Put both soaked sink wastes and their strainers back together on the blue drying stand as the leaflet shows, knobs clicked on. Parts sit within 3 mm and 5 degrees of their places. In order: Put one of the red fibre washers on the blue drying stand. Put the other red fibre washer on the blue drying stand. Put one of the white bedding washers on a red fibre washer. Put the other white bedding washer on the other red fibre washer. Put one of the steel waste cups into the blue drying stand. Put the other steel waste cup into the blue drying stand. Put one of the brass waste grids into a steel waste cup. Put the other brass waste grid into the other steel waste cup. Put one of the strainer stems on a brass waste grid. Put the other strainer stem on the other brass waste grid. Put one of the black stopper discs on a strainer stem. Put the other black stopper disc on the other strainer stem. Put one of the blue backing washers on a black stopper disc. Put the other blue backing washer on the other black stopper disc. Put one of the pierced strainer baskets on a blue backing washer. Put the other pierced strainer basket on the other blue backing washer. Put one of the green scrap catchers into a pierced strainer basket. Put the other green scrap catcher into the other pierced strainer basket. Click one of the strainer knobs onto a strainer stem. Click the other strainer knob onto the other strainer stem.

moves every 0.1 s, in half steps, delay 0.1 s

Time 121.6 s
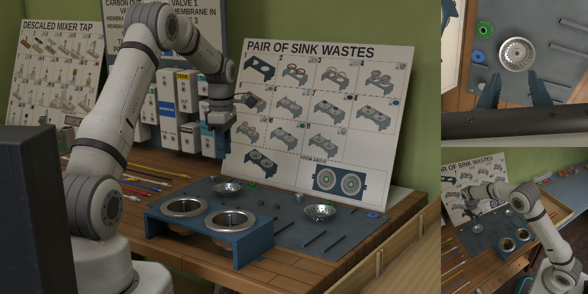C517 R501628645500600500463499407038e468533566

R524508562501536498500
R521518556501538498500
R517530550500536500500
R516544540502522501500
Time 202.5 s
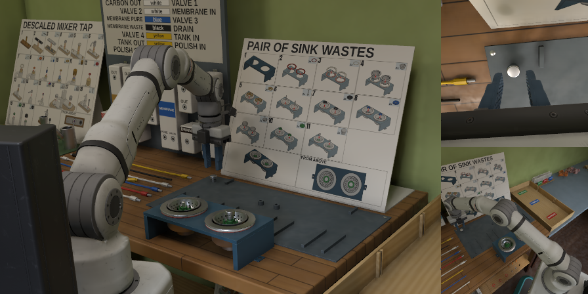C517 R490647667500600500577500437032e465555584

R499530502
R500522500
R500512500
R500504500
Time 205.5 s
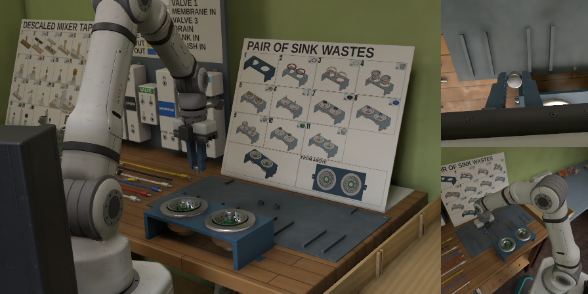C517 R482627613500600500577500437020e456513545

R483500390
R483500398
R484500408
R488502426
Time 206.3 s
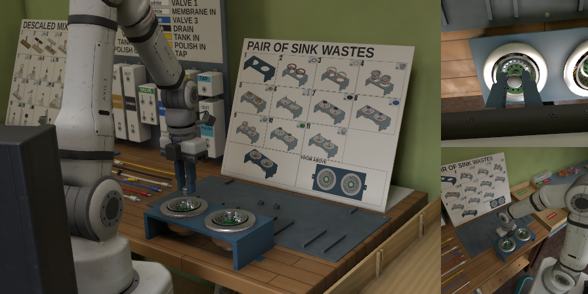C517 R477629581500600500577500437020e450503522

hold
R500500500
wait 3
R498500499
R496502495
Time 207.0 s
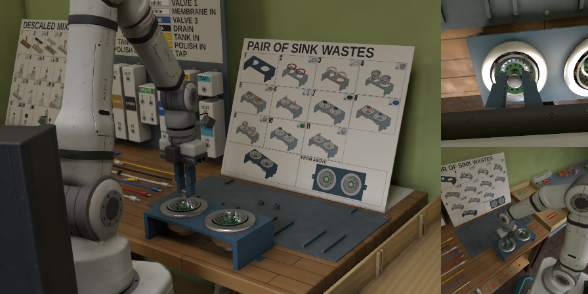C517 R477630580500600500577500437020e450503522

R494502494
R495502493
R495502493
R495502493
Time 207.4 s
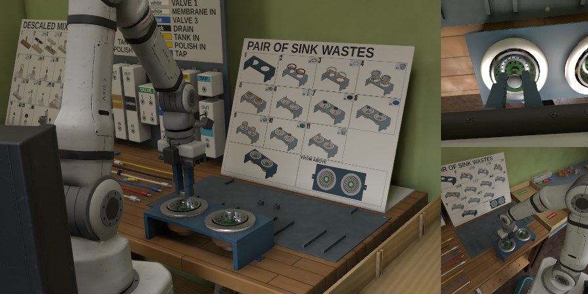C517 R476630579500600500577500437020e449503521

R496504495
R497506498
R500508500
R500508500
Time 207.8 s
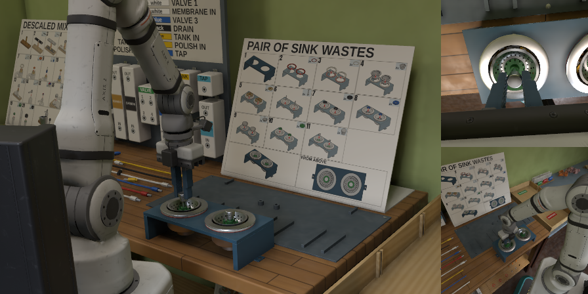C517 R475631578500600500577500437020e450503522

R500510500
R500510500
R500506500
R500502500
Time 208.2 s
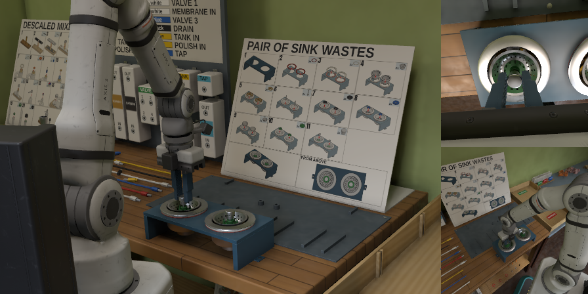C517 R475633578500600500577500437020e450504523

hold
hold
R500506500
R500512500
R500516500500498500500
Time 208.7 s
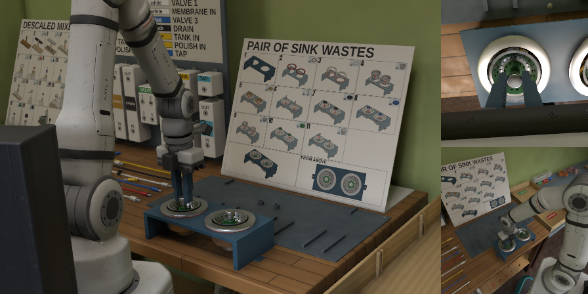C517 R475634578500600500577500437020e450504524

R500520500
R500510500
R501500498
R501492498
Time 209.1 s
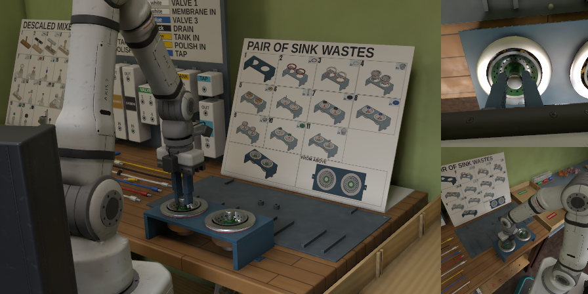C517 R475635579500600500578500437020e451504524

R501486498
R500488500
hold
hold
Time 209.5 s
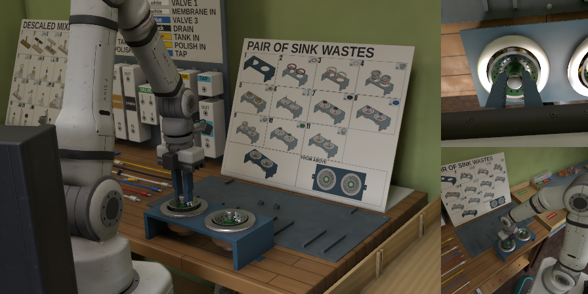C517 R475633578500600500578500437020e450504523

R500498500
hold
hold
R500504500
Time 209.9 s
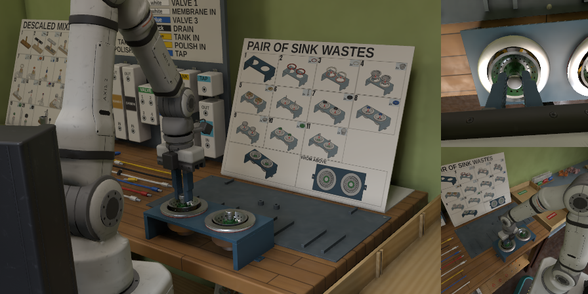C517 R475633578500600500578500437020e450504523

R500506500
R498508499
R500506500500500500512
R500504500
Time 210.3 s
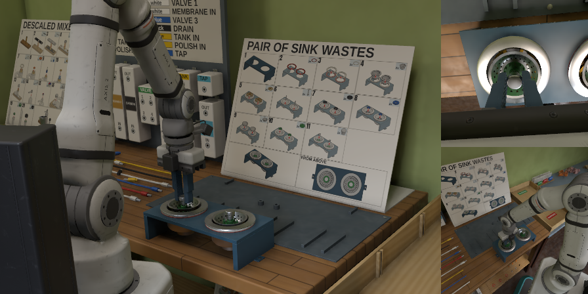C517 R475634578500600500578500437020e451504524

hold
hold
R498498499
R498488499
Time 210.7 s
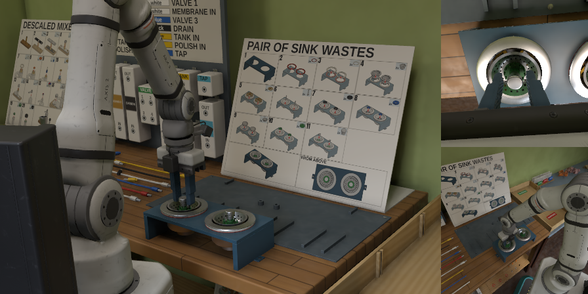C517 R475634578500600500578500437032e451504524

R501472498
R504444498
R508422491
R518408478
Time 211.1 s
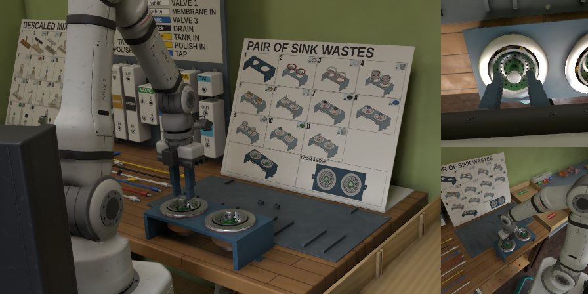C517 R476627578500600500578500437032e447502516

R529404466500502500540
R539412458500500500540
R540424456500500500540
R534440462498500499540
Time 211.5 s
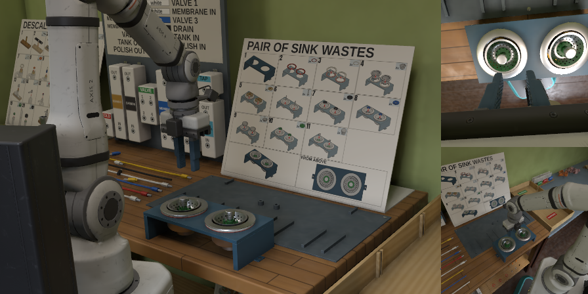C517 R482608571500600501578500437038e441500501

R527454469498500499540
R518470481498500499540
R512482488499500502540
R506492494499500502540
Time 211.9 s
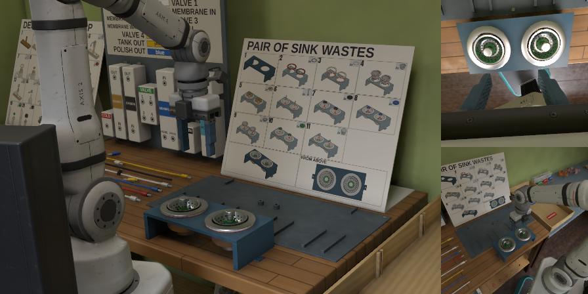C517 R487599566500600500578500437074e438500497

hold
hold
hold
hold
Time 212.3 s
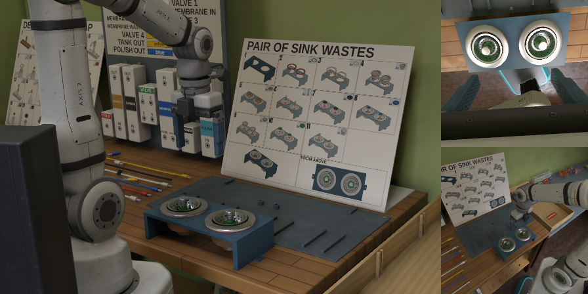C517 R487599565500600500578500437110e438500497

hold
hold
hold
hold
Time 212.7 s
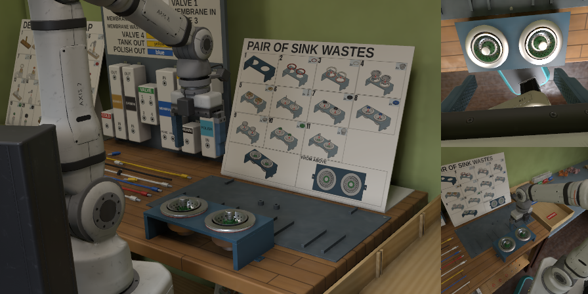C517 R487599565500600500578500437110e438500497

hold
hold
hold
hold
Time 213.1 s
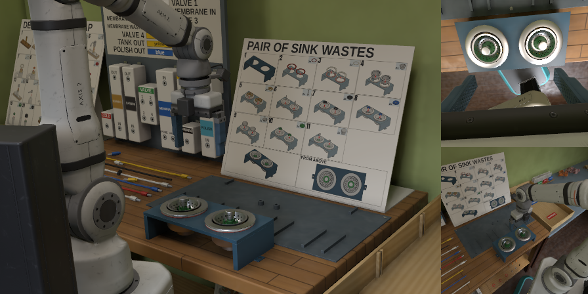C517 R487599565500600500578500437110e438500497

done
